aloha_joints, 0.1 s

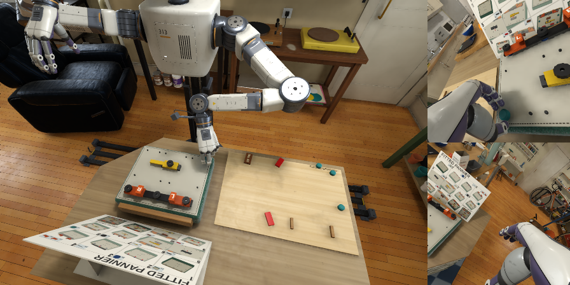R joints 113 69 -67 128 -88 101 -122, 408 -265 451, 0 0 -100, 100 0 0, 96, tips 15 -12 123, 21 106 124, 4 106 125, -13 107 122, -28 104 102. L joints 70 47 -97 130 31 -96 110, 443 178 95, -1 1 -100, -91 -42 0, 27, tips 15 -26 124, 23 -68 125, 6 -68 125, -10 -43 57, -21 -40 52. Torso joints 787. Base. Camera 889 315 772, -61 -13 -78, -21 98 -1
[1.223, 0.824, -1.699, 2.272, 0.539, -1.676, 1.926, 0.28, 0.015, -0.026, 0.124, 0.023, -0.068, 0.125, 0.006, -0.068, 0.125, -0.010, -0.043, 0.057, -0.021, -0.040, 0.052, 1.976, 1.211, -1.178, 2.239, -1.533, 1.754, -2.127, 1.00, 0.015, -0.012, 0.123, 0.021, 0.106, 0.124, 0.004, 0.106, 0.125, -0.013, 0.107, 0.122, -0.028, 0.104, 0.102, 0.787, 0.000, 0.000, 0.000]

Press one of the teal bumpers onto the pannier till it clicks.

[1.240, 0.843, -1.680, 2.242, 0.564, -1.643, 1.884, 0.30, 0.015, -0.025, 0.124, 0.023, -0.069, 0.125, 0.006, -0.069, 0.125, -0.010, -0.041, 0.062, -0.021, -0.039, 0.057, 1.976, 1.210, -1.178, 2.238, -1.534, 1.754, -2.126, 1.00, 0.015, -0.012, 0.123, 0.021, 0.106, 0.124, 0.004, 0.106, 0.125, -0.013, 0.107, 0.122, -0.028, 0.104, 0.102, 0.787, 0.000, 0.000, 0.000]
